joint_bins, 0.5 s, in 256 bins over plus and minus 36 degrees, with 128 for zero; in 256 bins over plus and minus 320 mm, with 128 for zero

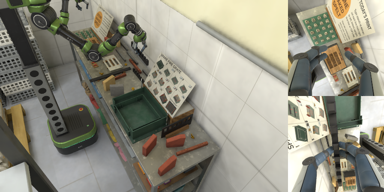R joints 34 45 94 19 -104 160, 599 -528 436, -4 0 -100, -100 6 4, 8, tips 0 -12 145, 12 13 147, -12 13 147. L joints 33 17 137 32 -108 135, 483 429 416, 27 27 -92, 88 -46 12, 44, tips 0 31 146, 12 -30 146, -12 -30 146. Torso joints 795. Base. Camera 33 -1630 1247, 34 62 -71, 88 -47 1

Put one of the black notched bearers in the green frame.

128 128 127 128 129 128 0 128 128 128 128 128 128 128 128 128 127 128 128 127 128 128 89 128 128 128 128 128 128 128 128 128 110 128 128 128
